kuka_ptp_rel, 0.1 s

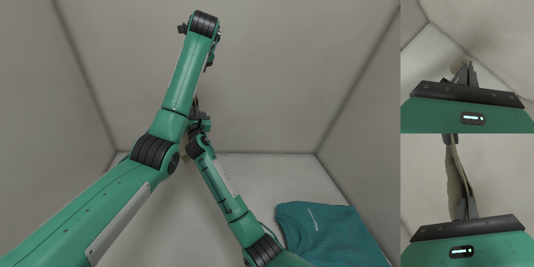R joints 34 -9 -29 85 -52 -33 53, 792 23 1291, 98 8 16, 8 -100 -1, 7. L joints 77 -20 -9 57 162 110 -138, 798 31 1422, 49 19 -85, 48 -88 7, 3. Torso joints 860. Base. Head 0 38. Camera 144 0 1664, 79 0 -62, 0 -100 0

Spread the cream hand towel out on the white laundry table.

R: PTP_REL {A1 0.25, A2 -0.13, A3 0.15, A4 -0.53, A5 -0.20, A6 0.24, A7 0.23}
R: GRIP(8.7)
L: GRIP(0.0)
